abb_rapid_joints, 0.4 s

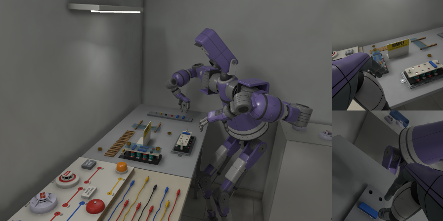R joints 117 113 -105 134 113 -95 -120, 155 -349 896, 0 3 -100, -77 64 2, 9, tips 15 30 125, 15 64 126, 7 44 74, -10 40 66. L joints 115 96 -73 115 130 -73 -14, 360 297 1063, -27 -33 -91, -76 64 0, 96, tips 15 12 123, 21 -106 124, 4 -106 125, -13 -107 122. Torso joints 399. Base. Camera 1111 1274 1582, -42 -84 -35, -90 43 5
T_ROB_R: MoveAbsJ [117.2,113.2,-105.3,134.4,112.6,-95.4,-120.3], vmax, fine, tool0;
T_ROB_R: g_MoveTo 9.0;
T_ROB_R: Set_thumb [15.1,29.7,124.6];
T_ROB_R: Set_index [15.2,63.8,125.7];
T_ROB_R: Set_middle [6.5,43.5,74.0];
T_ROB_R: Set_ring [-10.0,40.1,66.2];
T_ROB_L: MoveAbsJ [115.1,95.9,-73.1,114.9,129.5,-73.2,-13.5], vmax, fine, tool0;
T_ROB_L: g_MoveTo 96.0;
T_ROB_L: Set_thumb [15.0,12.0,123.1];
T_ROB_L: Set_index [21.1,-105.7,124.2];
T_ROB_L: Set_middle [4.0,-106.2,125.3];
T_ROB_L: Set_ring [-12.5,-106.9,121.5];
Set_torso [399.3];
Set_base [0.0,0.0,0.0];

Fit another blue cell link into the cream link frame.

T_ROB_R: MoveAbsJ [114.6,113.5,-109.0,131.9,108.5,-91.1,-122.4], vmax, fine, tool0;
T_ROB_R: g_MoveTo 9.4;
T_ROB_R: Set_thumb [15.3,29.4,124.2];
T_ROB_R: Set_index [15.7,63.9,125.4];
T_ROB_R: Set_middle [6.5,43.6,74.1];
T_ROB_R: Set_ring [-10.0,40.1,66.3];
T_ROB_L: MoveAbsJ [115.1,95.9,-73.1,114.9,129.4,-73.2,-13.5], vmax, fine, tool0;
Set_base [0.0,0.1,0.0];
